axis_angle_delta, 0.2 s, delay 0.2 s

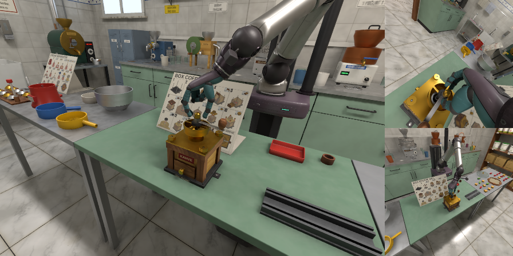R 560 -143 214, 7 2 -100, 26 -97 0, 32, tips 15 23 124, 24 70 125, 6 70 125, -10 40 63, -21 38 57. Base. Camera 1017 100 419, -78 -44 -45, -51 86 4

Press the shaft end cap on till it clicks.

position: 0.0 -0.1 0.3; gripper: 2.9; thumb: 0.0 0.1 0.0; index: 0.0 0.0 0.0; middle: 0.0 -0.1 0.0; ring: 0.0 0.0 0.3; little: 0.0 0.1 0.2
base: 0.0 0.0 0.0
